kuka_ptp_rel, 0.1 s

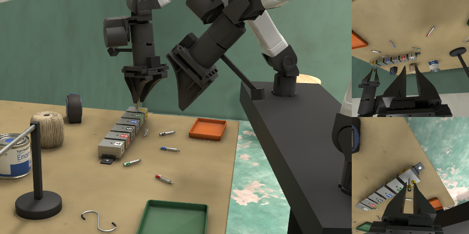R joints 16 37 81 66 81 -112, 469 -199 61, -11 13 -98, -80 -60 1, 18. L joints 38 -4 123 24 101 13, 359 97 143, 59 -22 -77, 36 93 0, 23. Camera 419 1121 461, -4 -95 -32, -100 2 4

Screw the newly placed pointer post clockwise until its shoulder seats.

R: PTP_REL {A1 -0.01, A2 0.00, A3 0.00, A4 -0.16, A5 -0.03, A6 1.26}
